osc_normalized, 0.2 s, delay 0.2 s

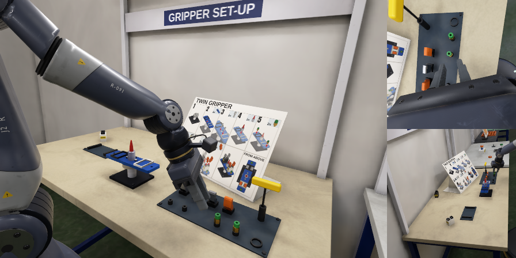R 363 -209 75, 22 -40 -89, -93 -35 -8, 28. Base. Camera -42 -423 373, 82 51 -26, 54 -84 5

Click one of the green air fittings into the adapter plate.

[0.013, -0.113, -0.018, -0.042, 0.021, 0.053, 0.48, 0.000, 0.000, 0.000]
